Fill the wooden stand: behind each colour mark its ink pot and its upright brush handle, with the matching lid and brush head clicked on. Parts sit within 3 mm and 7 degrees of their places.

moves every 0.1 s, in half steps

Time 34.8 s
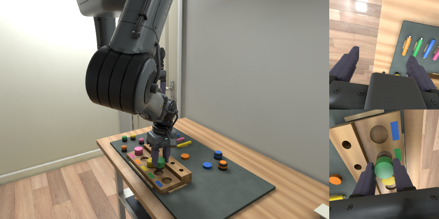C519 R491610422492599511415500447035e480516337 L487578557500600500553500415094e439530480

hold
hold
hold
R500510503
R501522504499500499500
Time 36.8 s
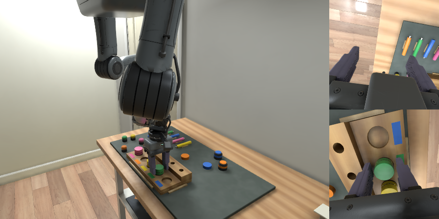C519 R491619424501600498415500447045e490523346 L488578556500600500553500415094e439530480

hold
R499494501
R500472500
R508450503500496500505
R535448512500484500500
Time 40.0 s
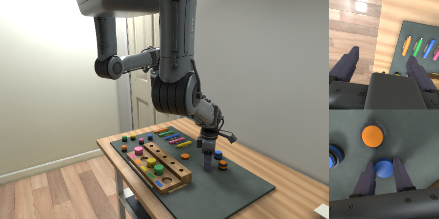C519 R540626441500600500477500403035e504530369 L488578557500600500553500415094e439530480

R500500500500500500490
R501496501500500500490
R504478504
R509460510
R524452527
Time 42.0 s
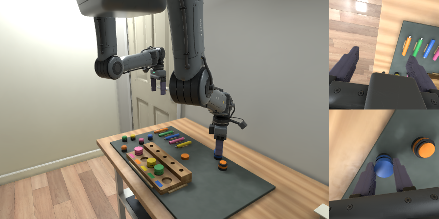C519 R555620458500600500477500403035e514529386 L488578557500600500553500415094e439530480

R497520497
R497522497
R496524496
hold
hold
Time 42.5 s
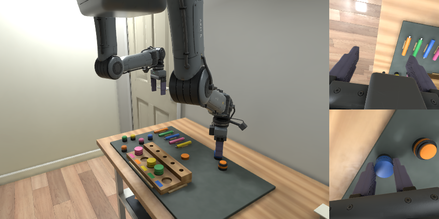C519 R555621458500600500477500403035e514529386 L488578556500600500553500415094e439530480

R495484494
R488448489
R470428476501500501500
R450438456501500504500
R432462443500500506500
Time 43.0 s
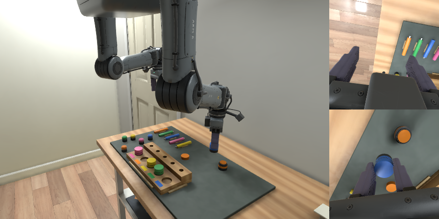C519 R546608451498600501477500403035e506530376 L488578557500600500553500415094e439530480

R424482437500500506500
R421494434501500507500
R421500434501500507500
R423500435503500506500
R423500435501500504500e448472434
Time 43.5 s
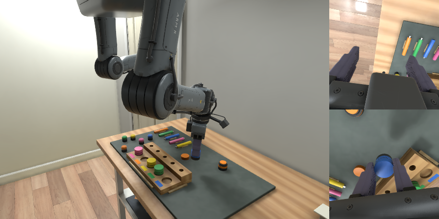C519 R527606435493600502477500403035e490526357 L488578557500600500553500415094e439530480

R423500435500500506500e451468437
R421500436501500507500
R426504435
R427506437501500504500
R440512449500500506500
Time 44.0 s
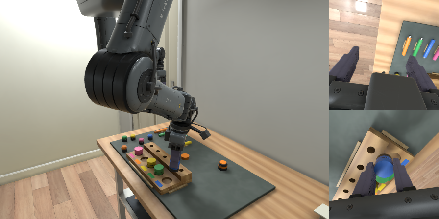C519 R504607415488599503477500403035e480516339 L488578556500600500553500415094e439530480

R455516465501500504500
R477512483
hold
hold
hold
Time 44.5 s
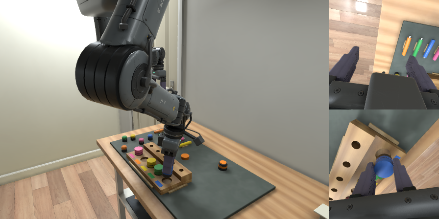C519 R499609412487599503477500403035e478513335 L488578557500600500553500415094e439530480

hold
hold
R500512500e498504507
R499522501499500499500e507508507
R498524504500500497500e512508505
R499522501500498497500e514508504
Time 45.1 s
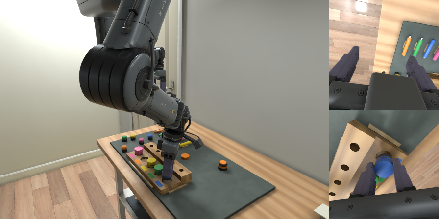C519 R499613413488599503477500403035e479515336 L488578557500600500553500415094e439530480

R503522497e508506506
R506520500499500496500e510506505
R498514504497502484500e541510495
R494510503494500473500e577516490
R497506497495500480500e558512496
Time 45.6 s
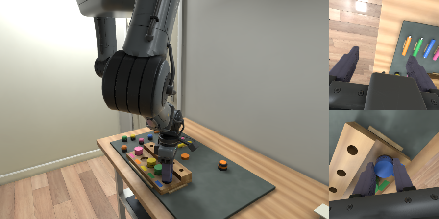C519 R499618413499600500478500403035e489518336 L487578556500600500553500415094e439530480

hold
hold
hold
R500502497500500500510
hold
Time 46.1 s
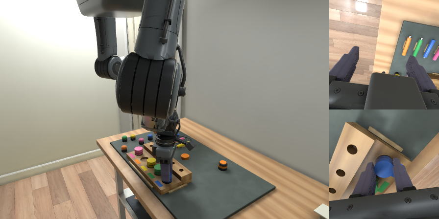C519 R499618413502600500477501403035e491518336 L487578557500600500553500415094e439530480

hold
hold
hold
hold
R500484500
R501460501
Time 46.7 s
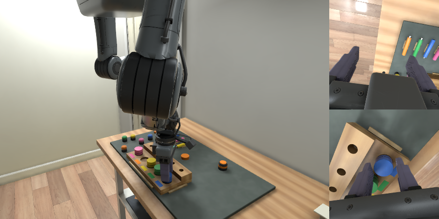C519 R499615412502600500477501403045e492518335 L487578557500600500553500415094e439530480

R509448519500494500505
R520454549500484500500
R532470574499476501500
R537488585499472501500
R536498588499470501500
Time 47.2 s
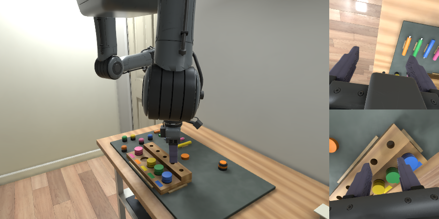C519 R506607429502600500496500400050e500523342 L488578557500600500553500415094e439530480

R538500590500470503500
R538500590501472501500
R536500588501472501500
R537510583500474500500
R532530574500476500500
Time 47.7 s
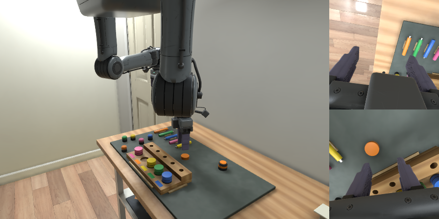C519 R517609453501600500523500403050e503529365 L488578557500600500553500415094e439530480

R521546554501482501500e499506568
R510552526501492501500e493502544
R503542506500498500500e497500521
hold
R500502500
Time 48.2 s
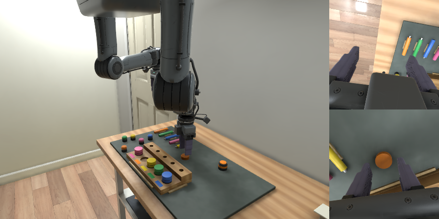C519 R519619459500600500529500404050e503530376 L488578556500600500553500415094e439530480

hold
hold
R501516499
R503534500
R501536501
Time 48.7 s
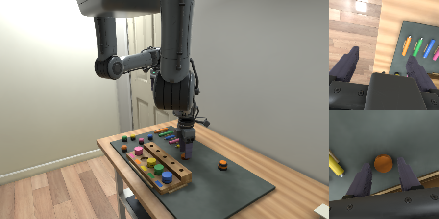C519 R519623458500600500529500404050e503530378 L488578557500600500553500415094e439530480

R500530500
R500516500
R500504500
R500500500
R500500500500500500460
R500500500500500500460
R500500500500500500460
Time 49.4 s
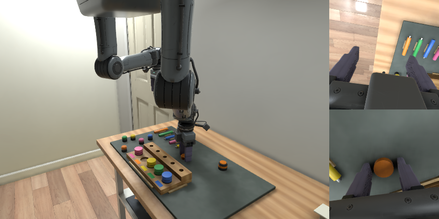C519 R519626459500600500529500404050e504530379 L488578557500600500553500415094e439530480

hold
hold
R500500500500500500463
R501496499
R515480492
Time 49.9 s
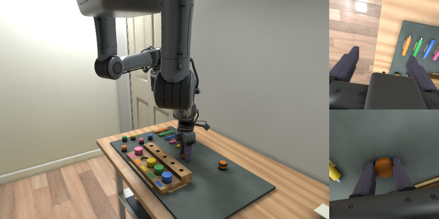C519 R519625458500600500529500404035e504530379 L487578557500600500553500415094e439530480

R531464483
R554462470
R571466460
R580472455
R583476455
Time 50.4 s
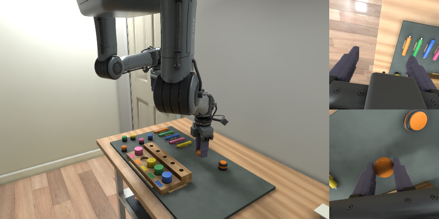C519 R535617450500600500529500404035e505530370 L488578556500600500553500415094e439530480

R583480455e494500487
R580482455e493500495
R564492464
R548500473
R528502486
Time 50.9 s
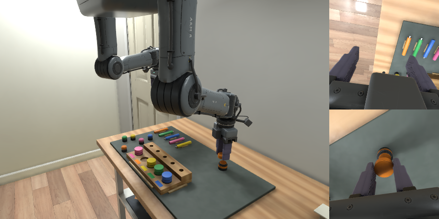C519 R555613438500600500529500404035e504530369 L488578557500600500553500415094e439530480

hold
hold
hold
R500516500
R499532501
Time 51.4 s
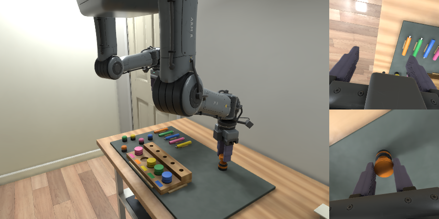C519 R555616438500600500529500404035e505530369 L488578557500600500553500415094e439530480

R499530501
R501520501
R500518500
R499518499
R497520497
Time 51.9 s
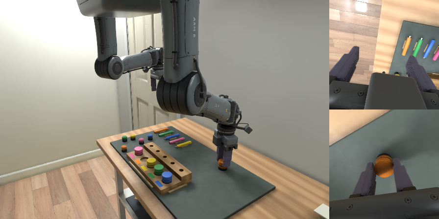C519 R555621438500600500529500404035e507530370 L488578556500600500553500415094e439530480

R497524497
R496524496
hold
R496522496
hold
R496516496
R497484497
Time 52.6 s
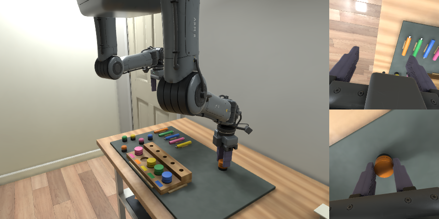C519 R555621438500600500529500404035e507530370 L488578557500600500553500415094e439530480

R494446500
R477426504
R452434506499500501500
R422462509498500504500
R406486512498500507500
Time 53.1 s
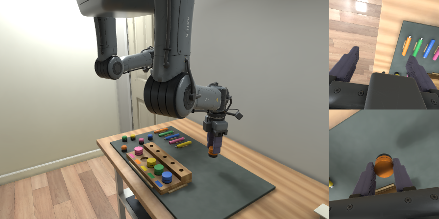C519 R542606440498600499529500404035e500529365 L488578557500600500553500415094e439530480

R400498512
R400500512498500504500
R399502510498500507500
R399500513498500507500
R400500512500500506500
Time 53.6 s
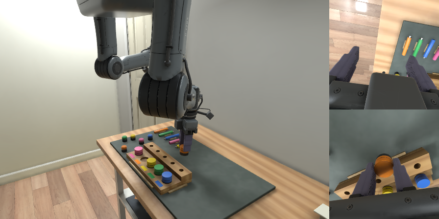C519 R514606443493600498529500404035e497528360 L487578557500600500553500415094e439530480

R402500510498500504500
R400500512497500506500e488500505
R400500512498500507500
R397500512500500506500
R406502509498500504500
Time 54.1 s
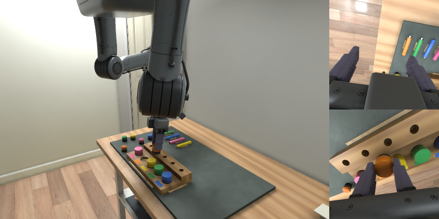C519 R486607447489599496529500404035e496528361 L487578556500600500553500415094e439530480

R426512510498498504500
R447520507
R476514503500500503500
R494504500
hold
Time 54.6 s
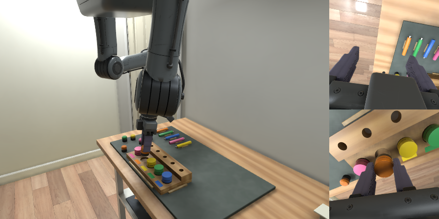C519 R477609448487599496529500404035e493528364 L488578556500600500553500415094e439530480

hold
hold
R499510501501500499500
R499522501
R499524501500500497500
R500522500502500496500
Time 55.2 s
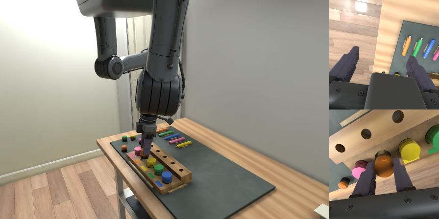C519 R476613448487599496529500404035e494529366 L488578556500600500553500415094e439530480

R504520502
R504520502500500497500
R497514503504500486500
R494510500508500474500
R497508497507500481500
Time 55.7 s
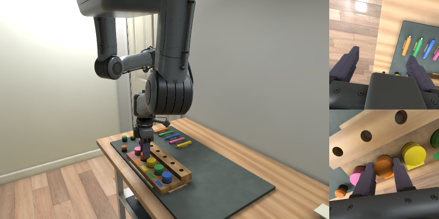C519 R476618448500600500529500404035e501530369 L488578556500600500553500415094e439530480

hold
hold
R500502497500500500510
hold
hold
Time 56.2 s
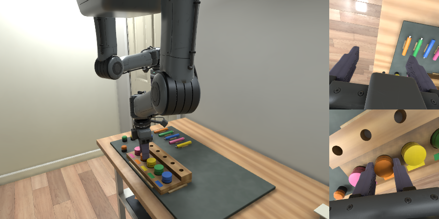C519 R476618448502600501529500404035e503530369 L488578557500600500553500415094e439530480

hold
hold
hold
R500494500
R503472497
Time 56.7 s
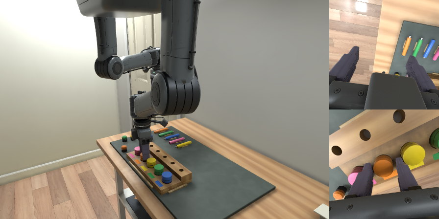C519 R476617448502600501529500404045e503530369 L487578557500600500553500415094e439530480

R512452492
R541456474
R567472455e522488435
R582484445
R582490445
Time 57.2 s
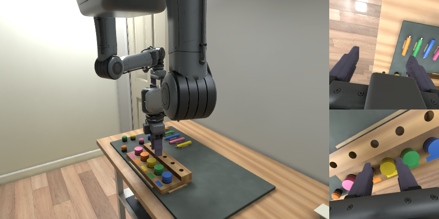C519 R491608438502600501529500404045e509527355 L487578556500600500553500415094e439530480

R585492445
R584494443
R582494445
R584492446
R584492446e445480463
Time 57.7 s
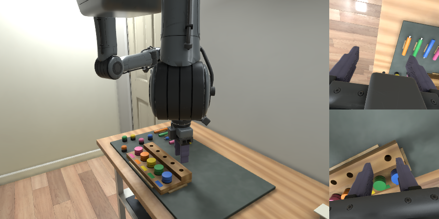C519 R515606422502600501529500404045e504521338 L488578557500600500553500415094e439530480

R584492446e436484477
R584492446e439488493
R588492445500502500540e443492508
R587492444500502500540e445500525
R584492443499500499540e451508539
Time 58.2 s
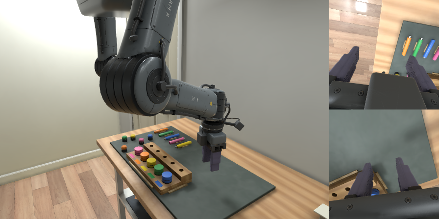C519 R535604408502600501529501404045e486518339 L488578556500600500553500415094e439530480

R585492442499500499540e465514551
R584492446500500500540e480518558
R570494456500500500536e494518554
R550496466e502516538
R528498480e503508519
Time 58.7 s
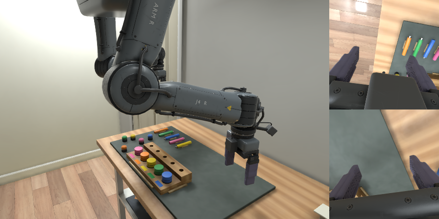C519 R554602395502600501529501404094e480523353 L488578557500600500553500415094e439530480

R510498493e503502503
Re500500494
hold
hold
hold
L501502499
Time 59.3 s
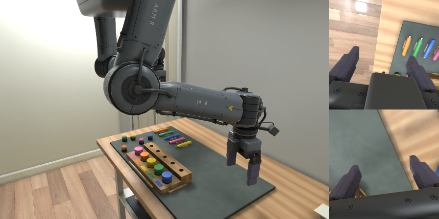C519 R556602394502600501529500404094e481523354 L488578557500600500553500415094e439530480

L510512491496500501500
L525532477493500504500
L540550464488500508500
L547566447484500512500
L550578433482498513500
